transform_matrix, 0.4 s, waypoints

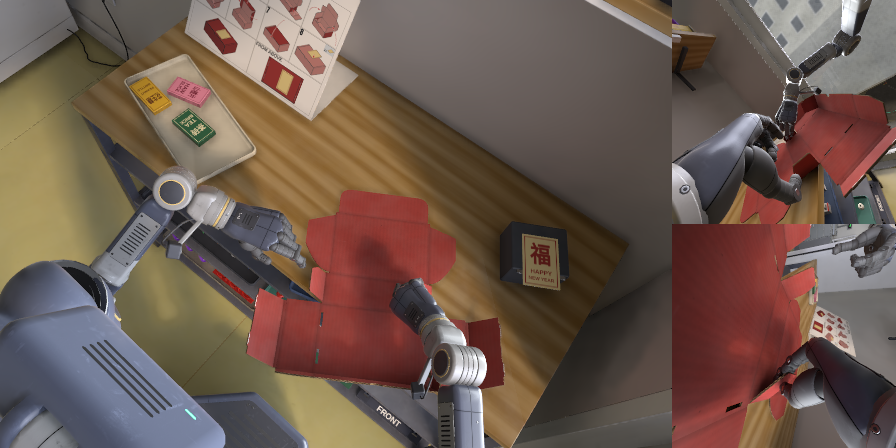R 546 -107 856, 68 8 -73, -13 99 -1, 0, tips 7 42 122, 22 45 123, 8 57 126, -10 43 56, -22 42 51. L 398 118 944, 19 -49 -85, -30 80 -53, 43, tips 19 -10 118, 16 -88 121, 5 -47 95, -10 -40 66, -21 -39 59. Base. Camera 121 -151 1889, 38 23 -89, 65 -76 8
right matrix: -0.723 -0.130 0.679 0.546 -0.101 0.991 0.082 -0.107 -0.684 -0.009 -0.730 0.856; gripper: 0.000; thumb: 0.007 0.042 0.122; index: 0.022 0.045 0.123; middle: 0.008 0.057 0.126; ring: -0.010 0.043 0.056; little: -0.022 0.042 0.051
left matrix: -0.937 -0.297 0.186 0.398 -0.350 0.796 -0.494 0.118 -0.001 -0.528 -0.849 0.944; gripper: 0.043; thumb: 0.019 -0.010 0.118; index: 0.016 -0.088 0.121; middle: 0.005 -0.047 0.095; ring: -0.010 -0.040 0.066; little: -0.021 -0.039 0.059
base: 0.000 0.000 0.000

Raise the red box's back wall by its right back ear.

right matrix: -0.724 -0.129 0.677 0.547 -0.099 0.992 0.083 -0.108 -0.682 -0.007 -0.731 0.854; thumb: 0.021 0.061 0.114; index: 0.022 0.044 0.122; middle: 0.005 0.037 0.114
left matrix: -0.937 -0.297 0.185 0.398 -0.350 0.796 -0.495 0.118 -0.001 -0.528 -0.849 0.943; gripper: 0.096; thumb: 0.015 0.013 0.123; index: 0.024 -0.105 0.125; middle: 0.007 -0.106 0.125; ring: -0.010 -0.040 0.067
